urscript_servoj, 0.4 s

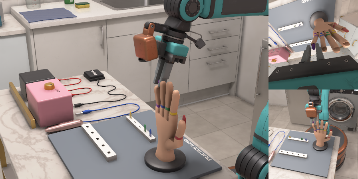R joints -7 -20 106 -1 76 2, 513 51 246, 31 3 -95, -8 100 0, 17. Camera 965 978 674, -34 -85 -40, -93 38 -1
servoj([-0.1185, -0.3453, 1.8439, -0.0114, 1.3278, 0.0354])
rq_move(215)

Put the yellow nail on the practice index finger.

servoj([-0.0861, -0.3374, 1.7794, -0.0013, 1.3838, 0.0019])
